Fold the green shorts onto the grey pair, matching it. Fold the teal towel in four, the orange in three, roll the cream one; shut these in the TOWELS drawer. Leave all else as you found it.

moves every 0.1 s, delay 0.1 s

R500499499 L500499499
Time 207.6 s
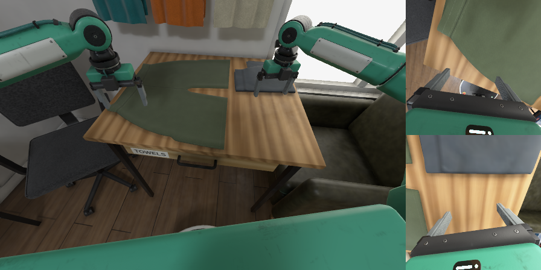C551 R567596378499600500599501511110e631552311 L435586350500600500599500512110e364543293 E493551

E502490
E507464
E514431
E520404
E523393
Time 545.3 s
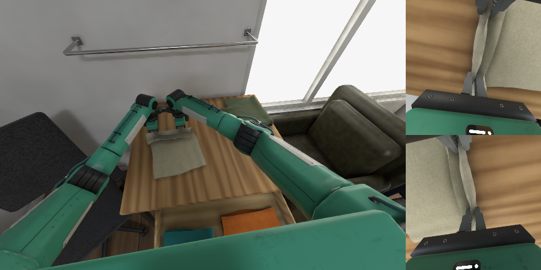C549 R471662396499600504482496598010e538598329 L437662389499600504518504402007e411616298 E491549

L500504501
hold
R501499499
L500499499
hold
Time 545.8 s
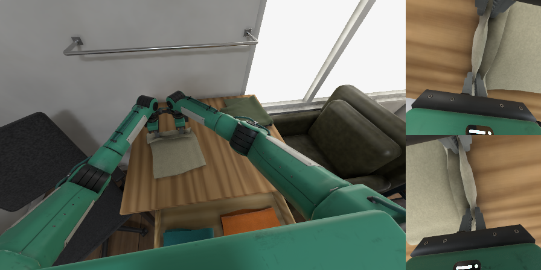C549 R471663396499600503482497598010e536597328 L437664390499600503518503402007e411616299 E491549

hold
hold
R501499500500500500510 L500499500500500499506
R501499501500500500516 L500498502500500499519
R501498501 L500497502
R501496501501500500507 L500495501500499500507
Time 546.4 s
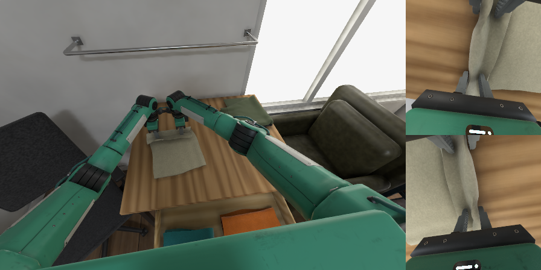C549 R471663397499600503482497598026e536597328 L436663391500600503518503402026e411615299 E491549

R502492500 L500491500501499500500
R502488499501500500507 L501488500501500500507
R501486498 L501487499501500500500
R501488497501500500500 L501487498501500500500
R502491495502500501500e508498504 L500490495502500501500
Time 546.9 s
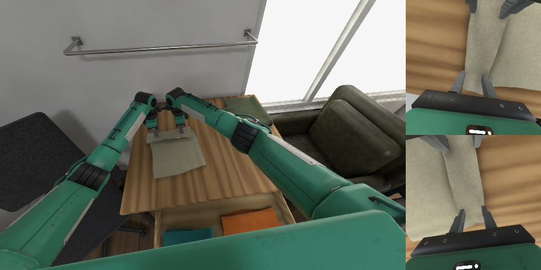C549 R471659397499600505482495598040e537596329 L436659391500600504518504402040e411614300 E491549

R502495494 L501494493
R502496492502500500500 L502497491502500500500
R502497490502500500503 L502497490502500500503
R503497489502500501500 L502498489502500500500
R502497489 L502497490
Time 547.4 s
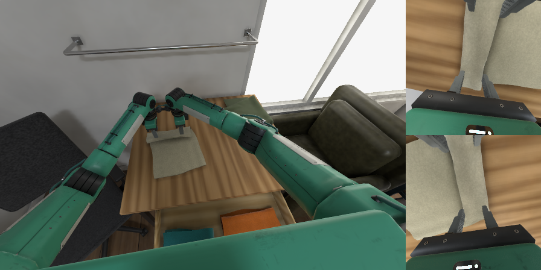C549 R472656393498600509482491598043e545598330 L437656387499600508518508402043e407618296 E491549

R502498491501500500500 L502498491501500501500
R501498493502500500500 L502498493502500501500
hold
hold
hold
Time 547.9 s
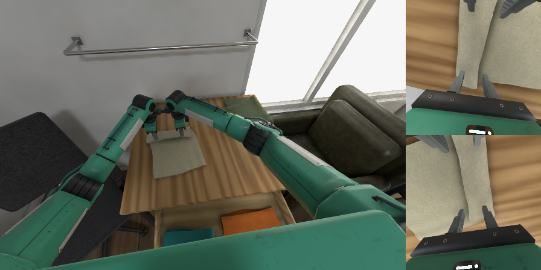C549 R472656391498599511482489598043e548600330 L437656384498599510518510402043e405620293 E491549

R501499499500500500503
R501501499 L500501499
R501503499 L500503500
R500505500 L500505500
R500505500 L501505500
R500505500 L501505500
